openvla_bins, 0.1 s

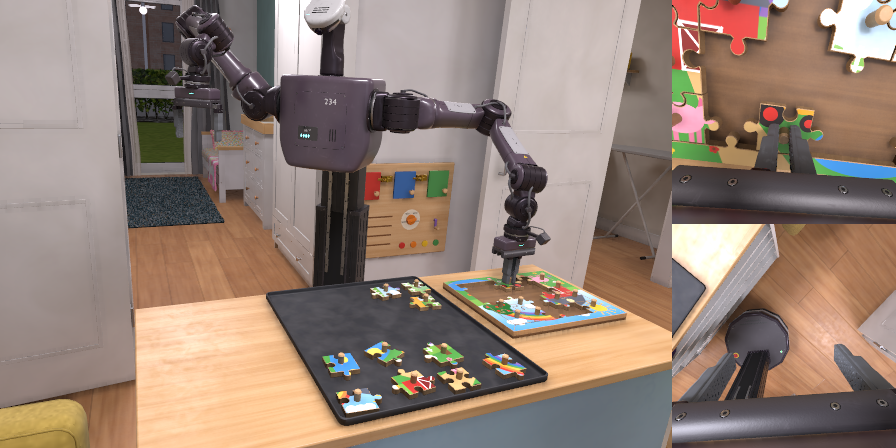R -365 -237 1323, -5 96 28, -93 -14 33, 110. L 481 152 1385, -5 96 28, -91 7 -40, 11. Base. Camera 547, 5 -96 -28

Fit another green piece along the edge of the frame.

128 128 128 128 128 128 255 128 128 128 128 128 128 84 128 128 128
